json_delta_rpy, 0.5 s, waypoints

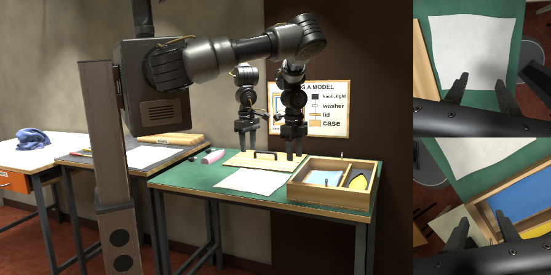R 527 -88 160, 0 0 -100, 90 44 0, 50. L 433 104 160, 0 0 -100, -90 -44 0, 50. Base. Camera -128 -1124 535, 29 93 -23, 95 -32 -7

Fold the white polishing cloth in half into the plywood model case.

{"right": {"position": {"x": 2.4, "y": 0.4, "z": -1.3}, "rotation": {"roll": 0.0, "pitch": 0.2, "yaw": 0.0}}, "left": {"position": {"x": 2.5, "y": 0.2, "z": -1.2}, "rotation": {"roll": 0.0, "pitch": 0.2, "yaw": 0.0}}, "base": {"forward": -19.3, "left": 0.0, "turn_left": 2.9}}
